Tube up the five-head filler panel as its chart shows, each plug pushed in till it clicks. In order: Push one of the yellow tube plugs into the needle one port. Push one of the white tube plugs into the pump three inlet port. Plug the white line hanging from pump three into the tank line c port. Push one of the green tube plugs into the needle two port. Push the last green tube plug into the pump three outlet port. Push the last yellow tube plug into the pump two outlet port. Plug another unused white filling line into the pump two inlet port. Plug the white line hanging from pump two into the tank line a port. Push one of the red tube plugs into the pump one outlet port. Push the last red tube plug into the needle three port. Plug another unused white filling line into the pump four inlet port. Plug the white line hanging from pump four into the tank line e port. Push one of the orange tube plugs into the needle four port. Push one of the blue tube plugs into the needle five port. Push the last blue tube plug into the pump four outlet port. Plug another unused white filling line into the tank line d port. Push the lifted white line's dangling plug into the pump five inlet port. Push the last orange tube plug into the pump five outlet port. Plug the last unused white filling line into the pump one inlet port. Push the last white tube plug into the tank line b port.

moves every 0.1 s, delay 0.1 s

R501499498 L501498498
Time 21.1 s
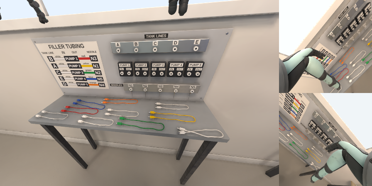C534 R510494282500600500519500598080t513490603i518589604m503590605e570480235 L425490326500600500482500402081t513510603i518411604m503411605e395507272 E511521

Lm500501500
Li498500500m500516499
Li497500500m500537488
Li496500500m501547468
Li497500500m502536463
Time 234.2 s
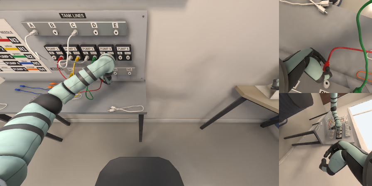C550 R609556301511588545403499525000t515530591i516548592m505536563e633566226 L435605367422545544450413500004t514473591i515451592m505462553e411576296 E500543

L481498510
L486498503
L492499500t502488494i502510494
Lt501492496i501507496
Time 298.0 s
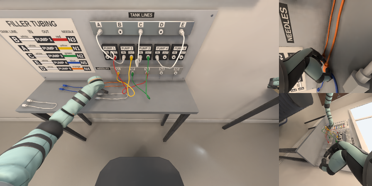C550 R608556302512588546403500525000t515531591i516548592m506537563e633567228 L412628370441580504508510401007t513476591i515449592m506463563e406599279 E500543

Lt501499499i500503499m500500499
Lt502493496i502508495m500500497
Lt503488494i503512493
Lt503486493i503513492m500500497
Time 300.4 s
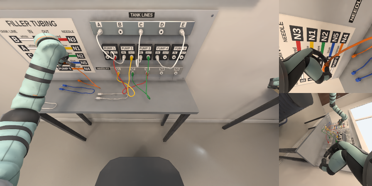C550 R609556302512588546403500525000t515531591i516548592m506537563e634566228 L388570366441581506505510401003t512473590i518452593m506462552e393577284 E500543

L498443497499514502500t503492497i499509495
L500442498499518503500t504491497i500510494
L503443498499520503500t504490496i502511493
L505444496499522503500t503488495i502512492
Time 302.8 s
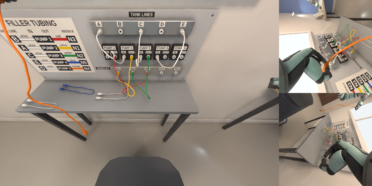C550 R609556302512588546403500525000t515531591i516548592m506537563e634566228 L424508321482570569403500474004t513473590i515452593m506462552e380540276 E500543

hold
hold
hold
hold
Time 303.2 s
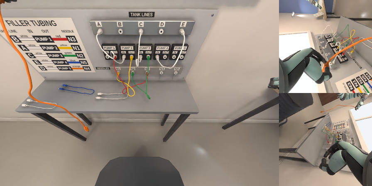C550 R609556302512588546403500525000t515531591i516548592m506537563e634566228 L424508321482570569403500474004t513473590i515452593m506462552e380540276 E500543

hold
hold
hold
hold
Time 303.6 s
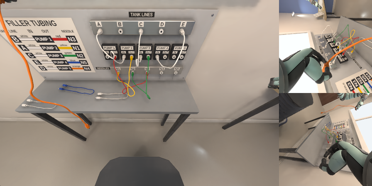C550 R609556302512588546403500525000t515531591i516548592m506537563e634566228 L424508321482570569403500474004t513473590i515452593m506462552e380540276 E500543

hold
hold
hold
hold
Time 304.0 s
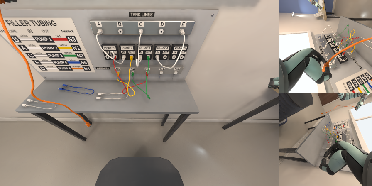C550 R609556302512588546403500525000t515531591i516548592m506537563e634566228 L424508321482570569403500474004t513473590i515452593m506462552e380540276 E500543

hold
hold
hold
hold
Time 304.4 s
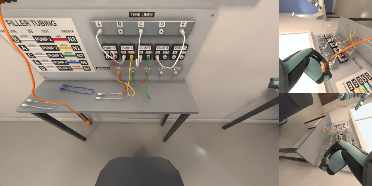C550 R609556302512588546403500525000t515531591i516548592m506537563e634566228 L424508321482570569403500474004t513473590i515452593m506462552e380540276 E500543

hold
hold
hold
hold
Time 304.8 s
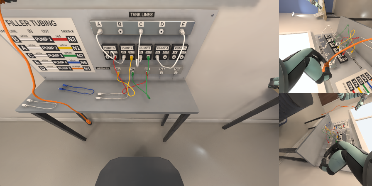C550 R609556302512588546403500525000t515531591i516548592m506537563e634566228 L424508321482570569403500474004t513473590i515452593m506462552e380540276 E500543

hold
hold
hold
hold
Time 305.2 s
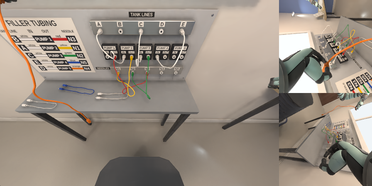C550 R609556302512588546403500525000t515531591i516548592m506537563e634566228 L424508321482570569403500474004t513473590i515452593m506462552e380540276 E500543

hold
hold
hold
hold
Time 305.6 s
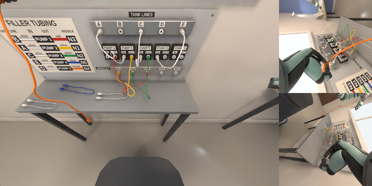C550 R609556302512588546403500525000t515531591i516548592m506537563e634566228 L424508321482570569403500474004t513473590i515452593m506462552e380540276 E500543

hold
hold
hold
hold
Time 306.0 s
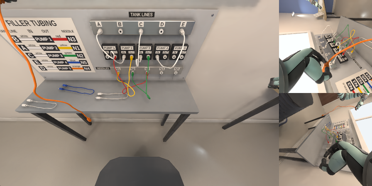C550 R609556302512588546403500525000t515531591i516548592m506537563e634566228 L424508321482570569403500474004t513473590i515452593m506462552e380540276 E500543

hold
hold
hold
hold
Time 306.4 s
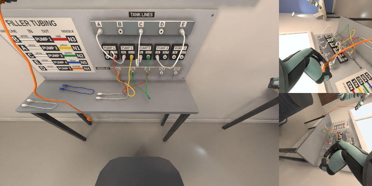C550 R609556302512588546403500525000t515531591i516548592m506537563e634566228 L424508321482570569403500474004t513473590i515452593m506462552e380540276 E500543

hold
hold
hold
hold
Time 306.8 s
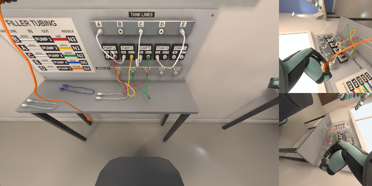C550 R609556302512588546403500525000t515531591i516548592m506537563e634566228 L424508321482570569403500474004t513473590i515452593m506462552e380540276 E500543

hold
hold
hold
Lt500494497 B500498500
B500492500
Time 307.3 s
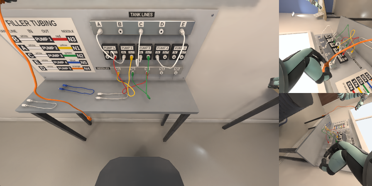C550 R609556302512588546403500525000t515531591i516548592m506537563e634566228 L424508321482570569403500474004t513473590i515452593m506462552e380540276 E500543

B500484500
B500476500
L507497498500500501500 B500469500
B500462500
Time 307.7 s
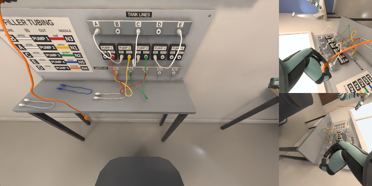C550 R609556302512588546403500525000t515531591i516548592m506537563e637566228 L425508321482570569403501474004t512473590i515452593m506462552e383539276 E500543

B500455499
B500449499
L502498499 B500445500
B501440500
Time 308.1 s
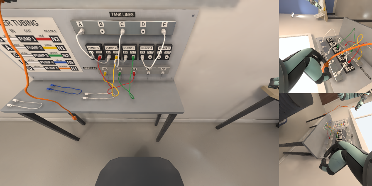C550 R609556302512588546403500525000t515531591i516548592m506537563e638566228 L424508321482570569403500474004t512473590i515452593m506462552e384540276 E500543

B501436500
B500433500
B500431499
B500430499
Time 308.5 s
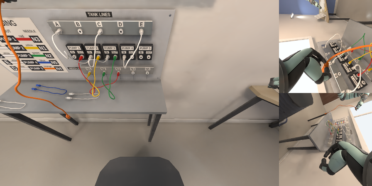C550 R609556302512588545403500525000t515531591i516548592m506537563e638566228 L424508321482570569403500474004t512473590i515452593m506462552e384540276 E500543

B500429500
B500430500
B500432499
B500435499
